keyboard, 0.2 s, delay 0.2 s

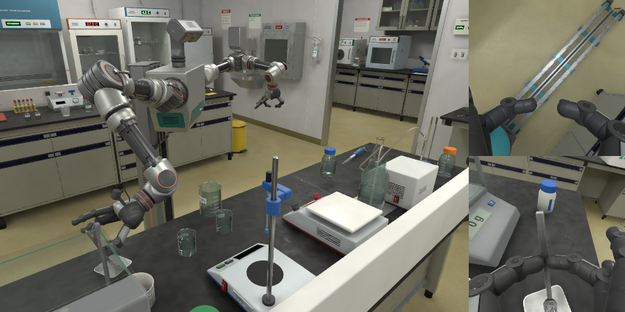R -368 516 689, -69 43 -58, -70 -23 67, 2, tips 0 -12 129, 23 78 145, 0 7 130, -23 79 145. L 235 436 1911, 10 88 46, 98 0 -21, 22, tips 0 21 129, 23 -98 133, 0 -19 131, -23 -103 129. Base. Camera 653, 0 37 93, 100 0 0

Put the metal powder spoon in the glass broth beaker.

R> d12 w9 k4 q1 j6 x2 L> x1
